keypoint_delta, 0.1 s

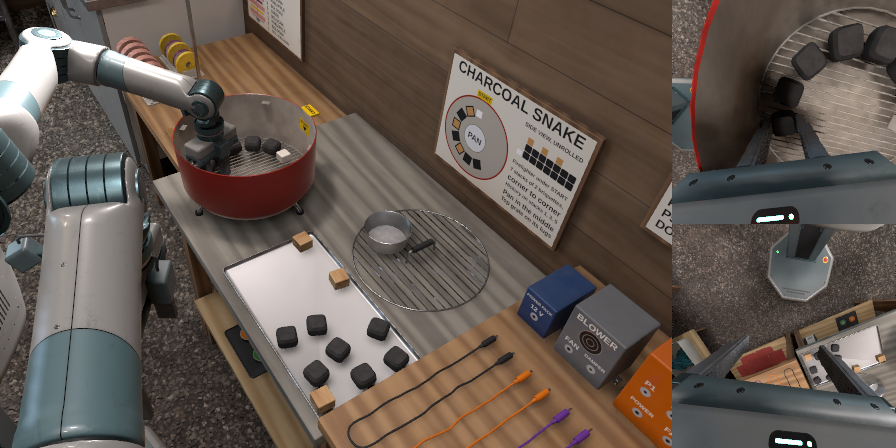R -200 592 372, 0 100 0, -1 0 100, 128. L -269 935 1079, 0 100 -1, 57 0 82, 43. Base. Camera 1034, 2 70 72, 100 -3 0

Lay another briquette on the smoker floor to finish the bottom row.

R500500500500500501500500501 L500501500494500492505500507 B500500500
